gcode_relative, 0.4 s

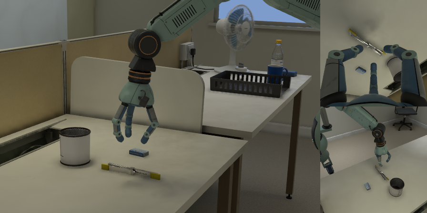R 498 435 115, 9 9 -99, 98 15 11, 55, tips 0 -36 147, 30 18 146, -30 18 146. Camera -117 1604 511, 40 -89 -23, -91 -42 2

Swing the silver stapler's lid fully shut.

G91 G1 X9.8 Y4.7 Z-46.8 A3.1 B-6.5 C-1.4 S55.7
